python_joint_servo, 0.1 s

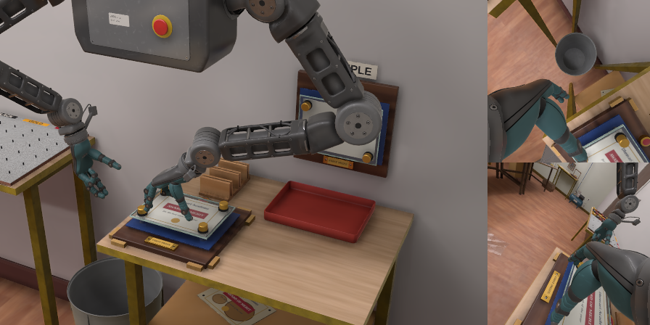R joints 11 42 -110 121 -16 -43 23, -23 -15 127, 0 0 -100, 1 100 0, 96, tips 15 -12 123, 24 105 125, 6 106 125, -10 40 66. L joints -58 44 -7 114 50 -42 97, 89 240 94, 0 -87 -50, 0 -50 87, 96, tips 15 12 123, 24 -106 124, 6 -106 125, -10 -41 66. Torso joints 611. Base. Camera -1231 -764 1025, 80 36 -47, 42 -91 1
right.servo_j([0.196, 0.731, -1.917, 2.108, -0.283, -0.746, 0.402])
right.gripper.move(0.096)
right.move_thumb(0.015, -0.012, 0.123)
right.move_index(0.024, 0.105, 0.125)
right.move_middle(0.006, 0.106, 0.125)
right.move_ring(-0.010, 0.040, 0.066)
left.servo_j([-1.016, 0.763, -0.131, 1.997, 0.874, -0.731, 1.698])
left.gripper.move(0.096)
left.move_thumb(0.015, 0.012, 0.123)
left.move_index(0.024, -0.106, 0.124)
left.move_middle(0.006, -0.106, 0.125)
left.move_ring(-0.010, -0.041, 0.066)
torso.move(0.611)
base.move(0.000, 0.000, 0.000)

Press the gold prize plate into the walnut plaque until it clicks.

right.servo_j([0.196, 0.754, -1.921, 2.138, -0.286, -0.754, 0.396])
right.move_index(0.024, 0.105, 0.124)
left.servo_j([-1.016, 0.762, -0.131, 1.998, 0.873, -0.732, 1.699])
left.move_index(0.024, -0.106, 0.125)
left.move_ring(-0.010, -0.040, 0.065)
